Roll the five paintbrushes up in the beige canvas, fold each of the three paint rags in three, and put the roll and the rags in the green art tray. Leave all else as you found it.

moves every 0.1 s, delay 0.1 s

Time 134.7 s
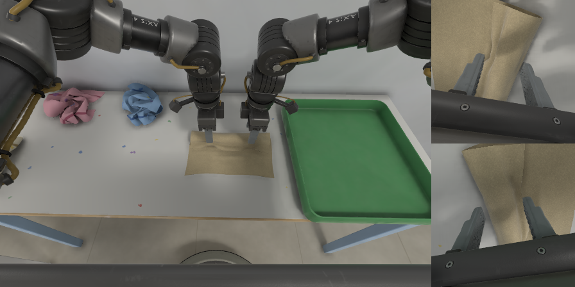C555 R526629346496600500498500400053e578530325 L494629347504600500501500600050e441531325 E500555

hold
hold
hold
R502501489500500499497 L498501489500500501497
R503502478500500499496 L496502478
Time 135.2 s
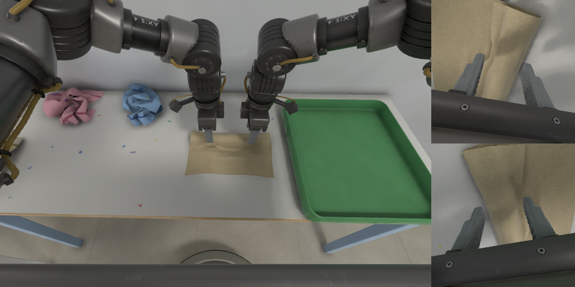C555 R526629346496600500498500400053e579530325 L494629346504600500501500600050e441531325 E500555

R504503470500500499500e505497498 L495503471500500501497e493496500
R504503469500500499500e504496498 L494503470500500501500
R504503470500500498497e503498499 L494503472500500502497
R504503471 L494504472
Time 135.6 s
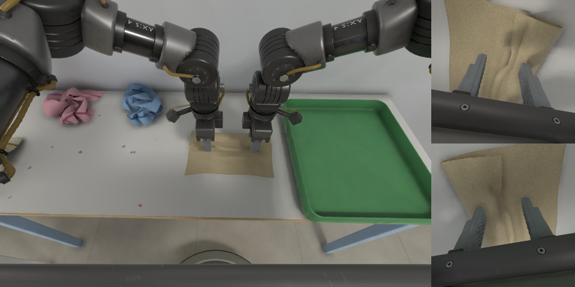C555 R528630335498600501498501400046e581528324 L492630336502600500501500600042e438530325 E500555

R503503471499500499497 L495503472500500501497
R504504472499500499500 L495504472500500501500
R502507480500500499497 L497507480500501501497
R501510488 L498511488
